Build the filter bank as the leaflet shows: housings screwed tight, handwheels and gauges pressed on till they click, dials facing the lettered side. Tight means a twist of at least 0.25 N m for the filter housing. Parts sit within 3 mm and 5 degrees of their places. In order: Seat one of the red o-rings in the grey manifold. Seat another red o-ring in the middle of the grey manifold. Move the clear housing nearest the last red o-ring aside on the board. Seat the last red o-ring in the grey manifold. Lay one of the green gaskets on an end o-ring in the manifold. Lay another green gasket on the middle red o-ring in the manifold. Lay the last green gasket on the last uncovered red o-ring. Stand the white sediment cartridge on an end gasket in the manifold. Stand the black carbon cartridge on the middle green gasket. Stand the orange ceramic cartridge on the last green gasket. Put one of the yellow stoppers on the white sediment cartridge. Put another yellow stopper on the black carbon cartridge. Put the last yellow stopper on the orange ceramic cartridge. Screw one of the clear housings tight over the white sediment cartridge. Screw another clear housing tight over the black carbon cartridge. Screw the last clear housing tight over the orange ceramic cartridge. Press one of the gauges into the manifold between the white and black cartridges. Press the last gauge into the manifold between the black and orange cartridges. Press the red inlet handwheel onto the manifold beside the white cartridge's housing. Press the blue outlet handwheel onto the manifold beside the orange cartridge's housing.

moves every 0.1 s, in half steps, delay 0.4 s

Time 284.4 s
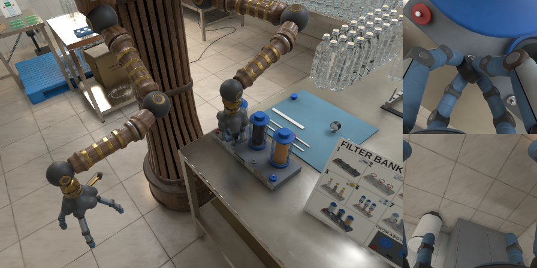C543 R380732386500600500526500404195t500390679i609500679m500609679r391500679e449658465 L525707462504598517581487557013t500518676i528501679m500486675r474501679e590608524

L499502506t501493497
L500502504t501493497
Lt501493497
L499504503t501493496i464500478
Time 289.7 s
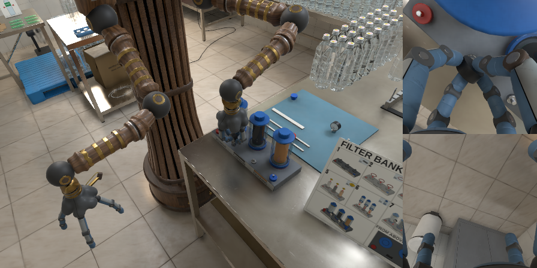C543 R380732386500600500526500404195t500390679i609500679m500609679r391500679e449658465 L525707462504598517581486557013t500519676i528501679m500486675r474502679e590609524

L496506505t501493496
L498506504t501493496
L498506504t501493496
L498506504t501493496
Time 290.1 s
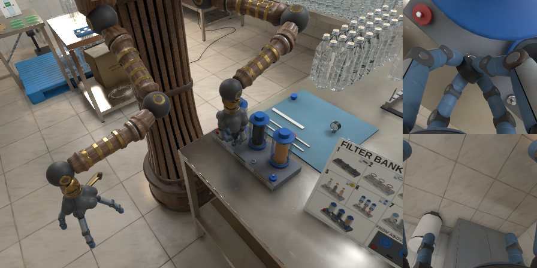C543 R380732386500600500526500404195t500390679i609500679m500609679r391500679e449658465 L525707462504598517581487557013t500518676i528501679m500486675r474502679e590609524

L499506503t501493496
Lt501493497
Lt501492497
L498504504t501492497
Lt501492496
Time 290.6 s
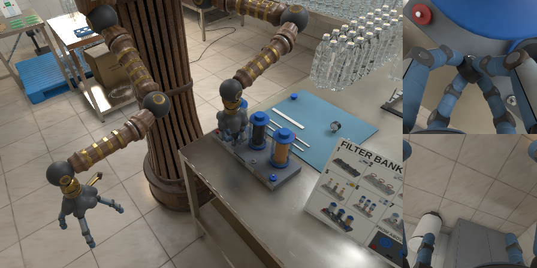C543 R380732386500600500526500404195t500390679i609500679m500609679r391500679e449658465 L525707462504598517581487557013t500519676i528501679m500486675r474502679e590609524

L499506503499500498500t501493496
L499508503t501493496
L498510504498500497500t501493496
Lt501493496
L499510503t501493496
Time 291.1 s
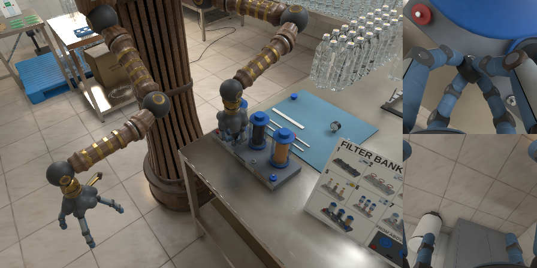C543 R380732386500600500526500404195t500390679i609500679m500609679r391500679e449658465 L525707462504598517581487557013t500518677i528501679m500486675r474501679e590609524

L502512503502500499500t501493496
L500512504t501493497
L498512504t501493496
L499512503502500499500t501493496
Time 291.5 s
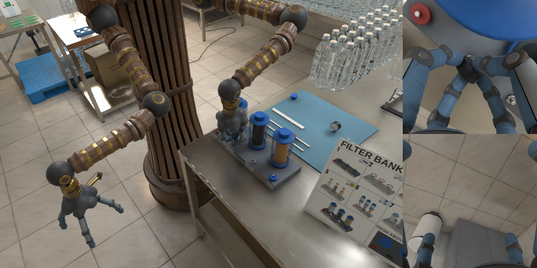C543 R380732386500600500526500404195t500390679i609500679m500609679r391500679e449658465 L525707462506598516581486557013t500518676i528501679m500486675r474501679e589609524

L500512504t501492496
L499498503498500501500t501492496i464500478
Lt501492496
Lt501492496
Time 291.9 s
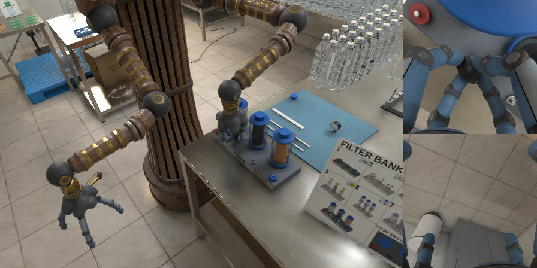C543 R380732386500600500526500404195t500390679i609500679m500609679r391500679e449658464 L525708462506598517581485557013t500519676i528502678m500486674r474502679e589609523

Lt501492496
Lt501492496
L498502501t501492496
L498506501t501492496
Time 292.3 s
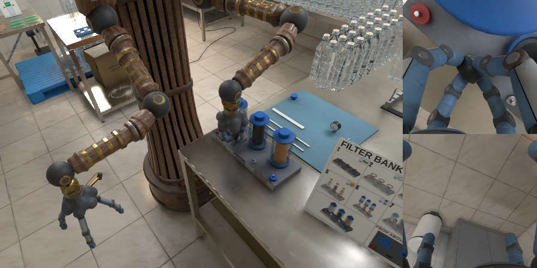C543 R380732386500600500526500404195t500390679i609500679m500609679r391500679e449658465 L525707462506598518581485557013t500519676i528502678m500486675r474501679e589609523

L499510503t501492496
L499516503t501492496
L499520503t501492496
L499520503t500487492i469498484m500517488r532498482
L499518503
L499508503
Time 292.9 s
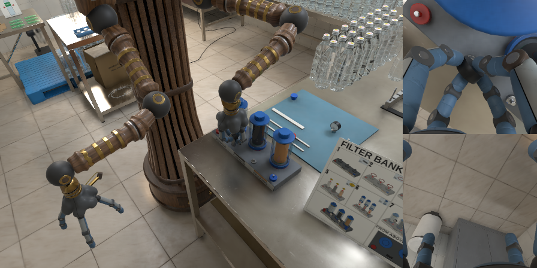C543 R380732386500600500526500404195t500390679i609500679m500609679r391500679e449657465 L525708462506598517581485557013t500519676i528502678m500486675r474502679e589609523

L499500503
L499494503
L499492503
L499492503499500498500
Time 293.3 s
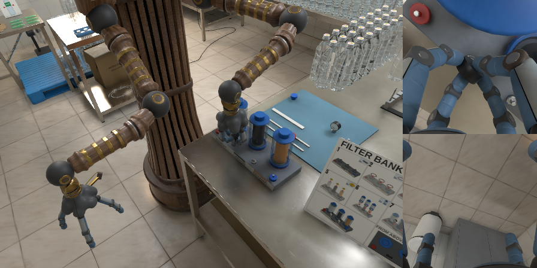C543 R380732386500600500526500404195t500390679i609500679m500609679r391500679e449658465 L525708462506598518581485557012t500519676i528502678m500487673r474502679e589610523

hold
hold
L499498503500500500500
hold
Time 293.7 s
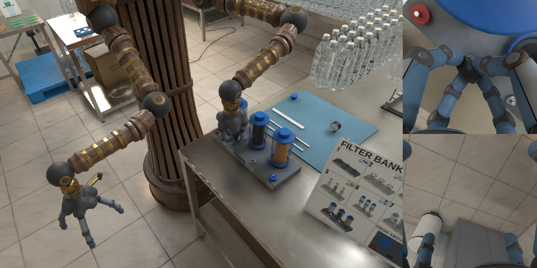C543 R380732386500600500526500404195t500390679i609500679m500609679r391500679e449658464 L525707462506598518581485557013t500519676i528501679m500486674r474501680e589610524

hold
hold
hold
hold
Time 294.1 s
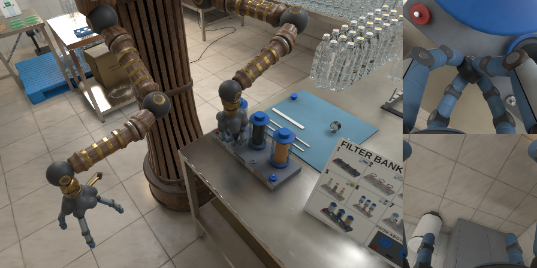C543 R380732386500600500526500404195t500390679i609500679m500609679r391500679e449658465 L525707462506598518581485557013t500518676i528501679m500486674r473501680e589610524

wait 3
L499496503t500492495i479500490m500512492r522500488
L498494501499498498500t500498499i495500498m500503498r506500498
Lt500501500i501500500m500499500r499500500
L498490501t500501500i501500500m500499500r499500500
L499476503t500501500i502500500m500498500r499500500
L499458503500502500500t500502500i502500500m500498500r499500499
L499442503t500509500i506499500m500490501r495500499
L499430503t500513501i508499500m500484503r493499499e503464501
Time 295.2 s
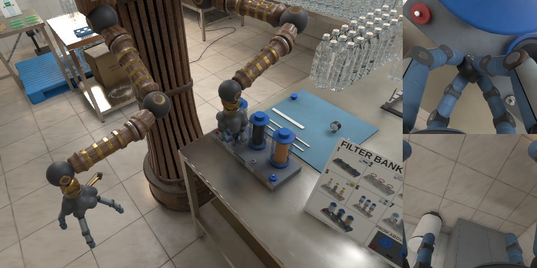C543 R380732386500600500526500404195t500390679i609500679m500609679r391500679e449658465 L525707462506598518580484557015t500520677i529501679m500485675r472501681e589609523

Re498498497 L504416502i505499499m500485503e505450504
L512404504t500506502i501499500m500489503e509448511
Re496502498 L525398506t500503501e513446520
L539402509m500497501e518448529
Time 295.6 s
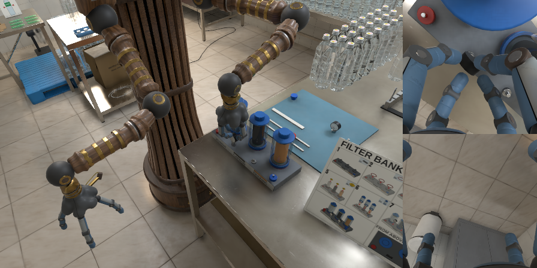C543 R380732386500600500526500404195t500390679i609500679m500609679r391500679e449658465 L525699462506598518581485557023t500524677i532501679m500481675r470501680e590605524

L560416512e522456538
L581432515500496500500e530466552
L600460519497474499500e536478565
L612482519496452498500e540488574
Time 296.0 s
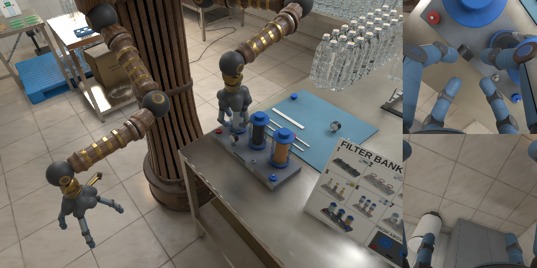C543 R380732386500600500526500404195t500390679i609500679m500609679r391500679e449657465 L528678462507598517581485557049t500535679i536500679m500466678r464500679e592593527

L620506521494436494500e538504575
L623522522492430495500e536514575
L621534523492436495500e532522572
L618540522492444495500e524524560
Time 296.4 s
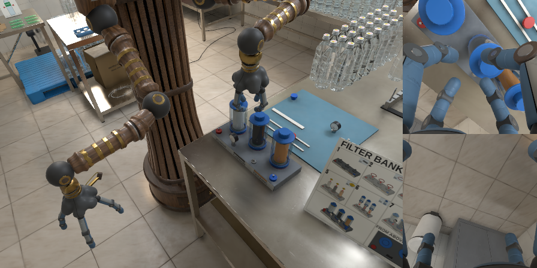C543 R380732386500600500526500404195t500390679i609500679m500609679r391500679e449658464 L544664465505599516576486563051t500535679i536500679m500465679r464500679e600584540

L613548521492450495500e520530554
L613552521495454496500e516530547
L612554519495456496500e512536537
L612554519494458494500e510534534
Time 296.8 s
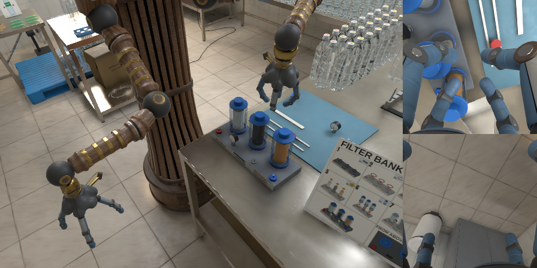C543 R380732386500600500526500404195t500390679i609500679m500609679r391500679e449658465 L572668470500599513536488592051t500535679i536500679m500465679r464500679e608586558

L612552519494458494500e508538531
L610552520492458495500e506540525
L610552520492458495500e504538517
L610552520494458494500e501536509
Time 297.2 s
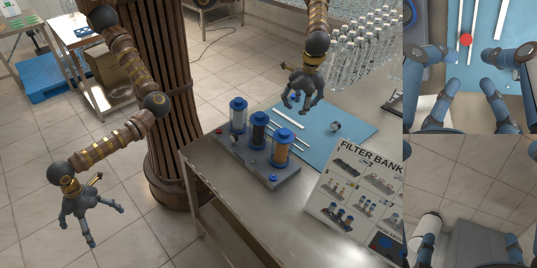C543 R380732386500600500526500404195t500390679i609500679m500609679r391500679e449658465 L597680474498600509500491600051t500535679i536500679m500465679r464500679e612593570

L602550516494456494500e499538498
L590548514494458494500e497538499
L560544512495476496500e497536492
L530534507e497526488
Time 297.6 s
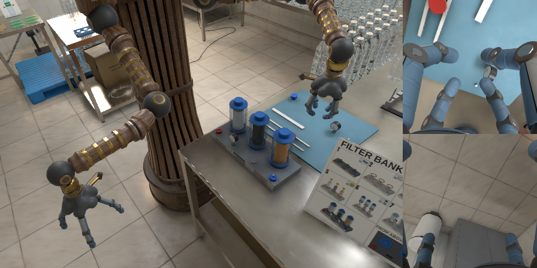C543 R381732386500600500526500404195t500390679i609500679m500609679r391500679e449658464 L623692478498600504467495594051t500535679i536500679m500465679r464500679e613600578

L510518501
hold
hold
hold
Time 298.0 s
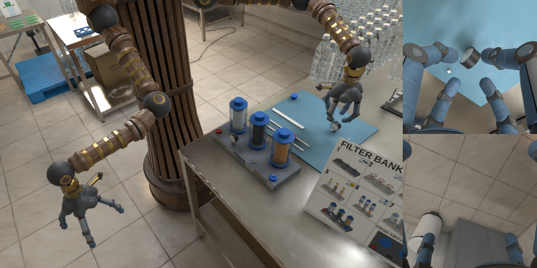C543 R381732386500600500526500404195t500390679i609500679m500609679r391500679e449658465 L643703482499600501442499582051t500535679i536500679m500465679r464500679e613608579

hold
hold
L494498499
hold
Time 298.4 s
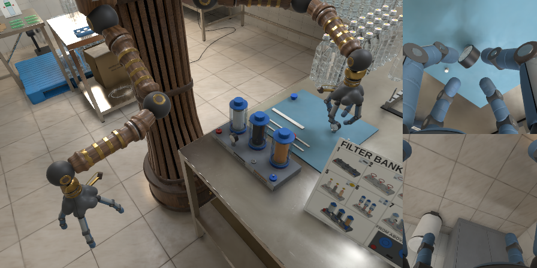C543 R380732386500600500526500404195t500390679i609500679m500609679r391500679e449658464 L644706482500600501442500582051t500535679i536500679m500465679r464500679e613609579

L494496499
hold
hold
hold
L497502502500498500500
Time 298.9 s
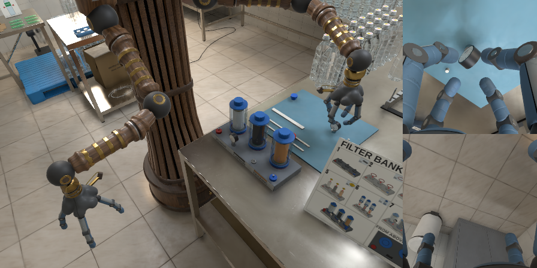C543 R381732386500600500526500404195t500390679i609500679m500609679r391500679e449658464 L644706482500600501443500582051t500535679i536500679m500465679r464500679e613609579

L498508504
L498516504
L498522501
L497526499
L496528500
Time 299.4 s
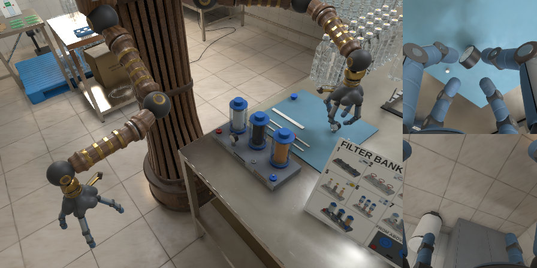C543 R380732386500600500526500404195t500390679i609500679m500609679r391500679e449658464 L644706481500600501442500582051t500535679i536500679m500465679r464500679e613610578

L496526500
L497522502
L498512504
hold
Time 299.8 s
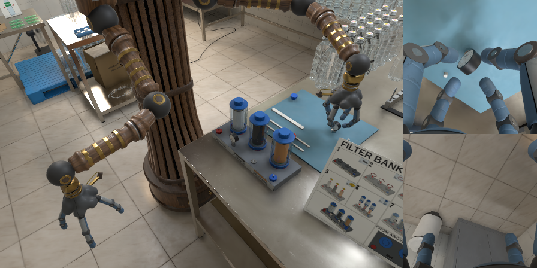C543 R380732386500600500526500404195t500390679i609500679m500609679r391500679e449658464 L644711482500600501442500581051t500535679i536500679m500465679r464500679e613613578

hold
hold
Lt500495500i494500500m500505500r507500499
Lt500489500i489500500m500510500r513500499
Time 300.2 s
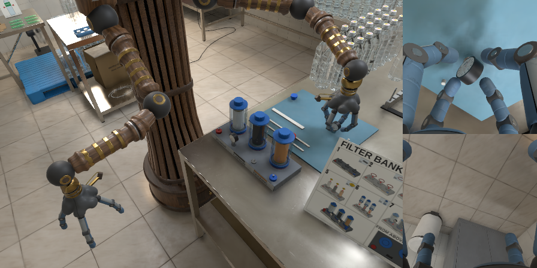C543 R381732386500600500526500404195t500390679i609500679m500609679r391500679e449658464 L644717482500600501442499581051t500535679i536500679m500465679r464500679e612616577

Lt500488500i488500500m500511500r513500500
Lt500488500i487500500m500512500r512500500
Lt500501499i487500499m500500499r512500499
Lt500492495i491500495m500513493r509500495
Lt500484490i485500488m500525486r516500488
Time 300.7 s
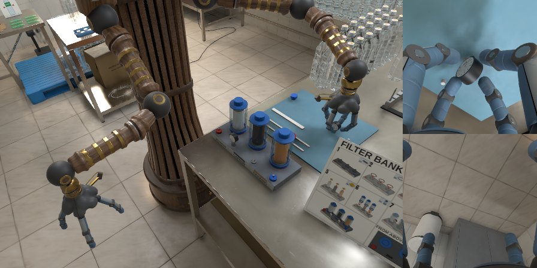C543 R380732386500600500526500404195t500390679i609500679m500609679r391500679e449658464 L644717482500600501442500581042t500531679i531500679m500469679r469500679e612616577

Lt500477488i479500484m500532482r521500484
L496486500i481500486r519500486e499490491
L496468500i482500488r518500488e500484493
L496442500e502474496
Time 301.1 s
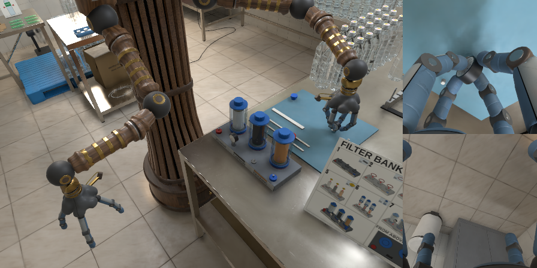C543 R380732386500600500526500404195t500390679i609500679m500609679r391500679e449658464 L644716482500600501442500581038t500528679i518500679m500471680r483500678e612616577

L492420498m501531482e503460498
L479406492e503452498
L459402484e502450492
L443408477e499452484
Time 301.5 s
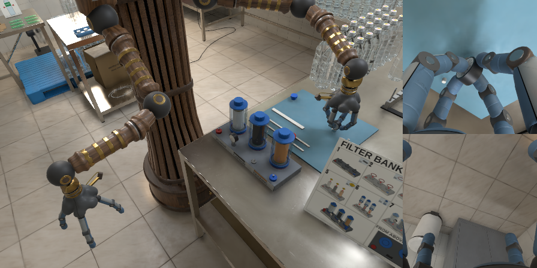C543 R381732386500600500526500404195t500390679i609500679m500609679r391500679e449658464 L644714482500600501442500581035t500526679i517500676m499471679r484500675e612614578

Re499496498 L427414468i483500489m500532482r517500489e498456478
L413422463e494460468
L399430457e491466460
L389438452e488470448
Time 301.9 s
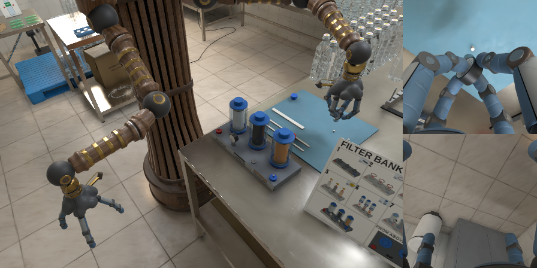C543 R380732386500600500526500404195t500390679i609500679m500609679r391500679e449658464 L639695480501600500442500581035t500526679i517500676m500472679r484500675e614603580

L385446450e486476440
L382452449e483478435
L382456449t500478488i484500490m501532481r516500490e480480435
L381460450e477486430
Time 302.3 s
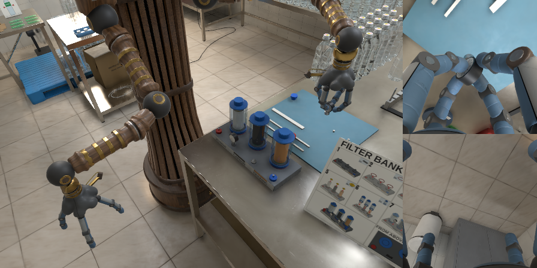C543 R380732386500600500526500404195t500390679i609500679m500609679r391500679e449658464 L621678471501600500442500581035t500526679i517500676m499472679r484500675e613593575

L381466450e471486421
L380478448e467490419
L379490447498502501500e463498415
L383506451e461512416
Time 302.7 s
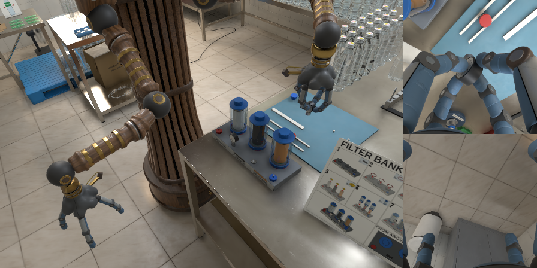C543 R380732386500600500526500404195t500390679i609500679m500609679r391500679e449657464 L593667458501600500442500581035t500526679i517500676m500472679r484500675e608586560

L397526457e463520426
L415546464i485500491m500533480r515500490e465530434
L432562472e470540446
L447576479e474548455
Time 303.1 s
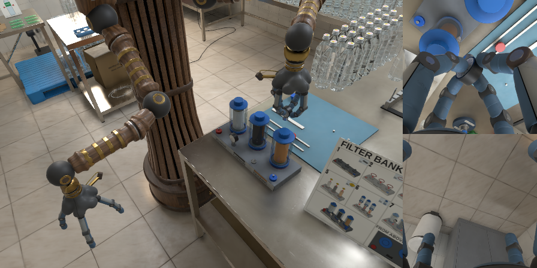C543 R380732386500600500526500404195t500390679i609500679m500609679r391500679e449657465 L570663448501600500442500582035t500526679i517500676m500472679r484500675e603584547

L460586485e479556463
L473590491e485562472
L483592496t500477487i486500491m501533480r515500491e487558480
Re496506498 L493586500e490554488
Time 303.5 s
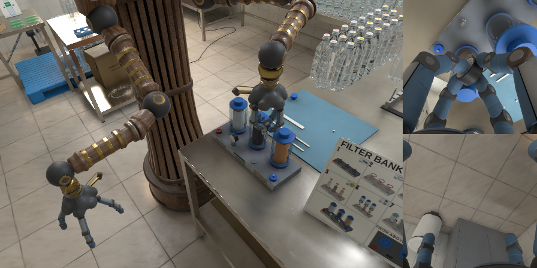C543 R380732386500600500526500404195t500390679i609500679m500609679r391500679e449658464 L549675438501600501442500582035t500526679i517500676m500472679r484500675e594591530

L498562501e492538491
L498538504
L499518506
hold
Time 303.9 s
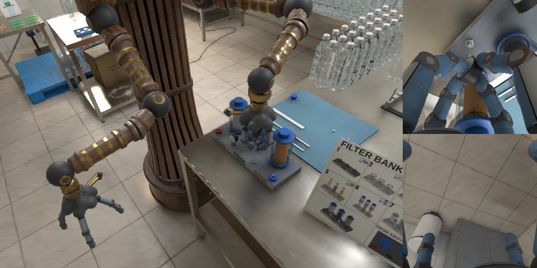C543 R380732386500600500526500404195t500390679i609500679m500609679r391500679e449658464 L544693436500600501442500582035t500526679i517500676m500472679r484500675e592600526

L499498503
Li487500492m500534479r514500491
hold
hold
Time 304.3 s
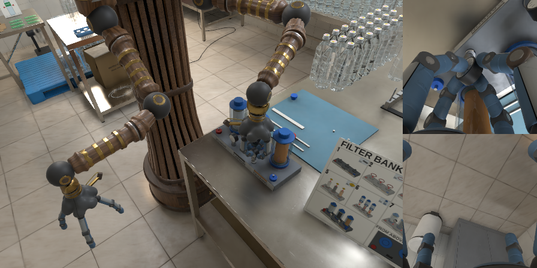C543 R380732386500600500526500404195t500390679i609500679m500609679r391500679e449658465 L544703436500600500442500582035t500526679i517500676m500472679r484500676e591606525

L501498502
L502498503
Lt500476486i487500493r513500492
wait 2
L498500504
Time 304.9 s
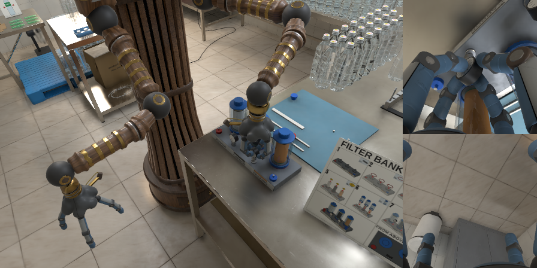C543 R380732386500600500526500404195t500390679i609500679m500609679r391500679e449658464 L544703436500600500442500582035t500526679i517500676m500472679r484500676e591606526

L498502504503500501500
L498506504
L499508503i488500493m501535478r513500493
L499508503
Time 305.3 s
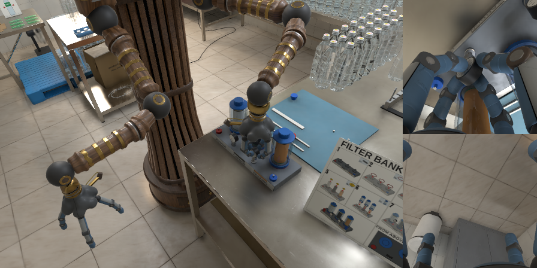C543 R380732386500600500526500404195t500390679i609500679m500609679r391500679e449658464 L544703436500600500442500582035t500526679i517500676m500472679r484500676e591606526

L499508503
L499510503
L499510503
L499506503
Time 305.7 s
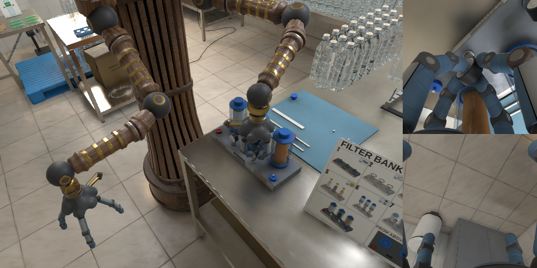C543 R380732386500600500526500404195t500390679i609500679m500609679r391500679e449658464 L544705436500600501442499582035t500526679i517500676m500472679r484500676e591607525

L499504503
hold
hold
L498498501t500475485i489499494m500535477r511500493
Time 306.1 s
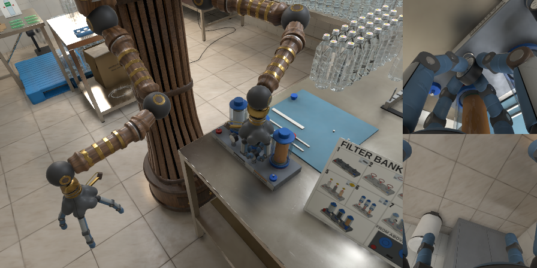C543 R380732386500600500526500404195t500390679i609500679m500609679r391500679e449658464 L544707436500600501442499582035t500526679i517500676m500472679r484500676e591609525

hold
L499500503
hold
hold
hold
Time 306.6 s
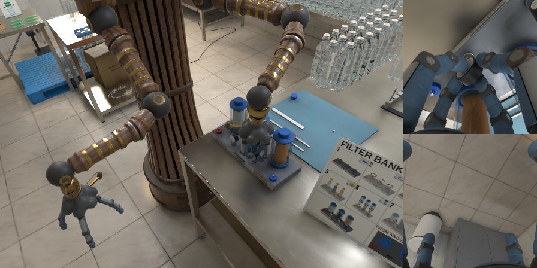C543 R380732386500600500526500404195t500390679i609500679m500609679r391500679e449658464 L544707436500600501442499582035t500526679i517500676m500472679r484500676e591609525

L498506501
L498512501
L499518503
L499522503
Lt500480489i480501486m501531484r519500487
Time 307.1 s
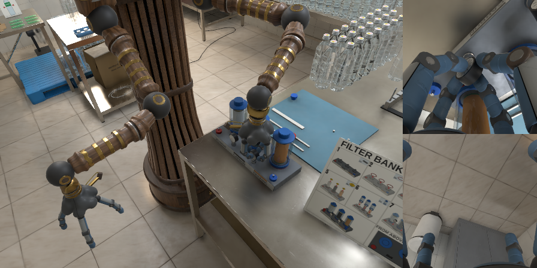C543 R380732386500600500526500404195t500390679i609500679m500609679r391500679e449658464 L544707436500600501442499582035t500526678i517499676m500472678r484500676e591609525

hold
L498510501
L499500503
L499494503
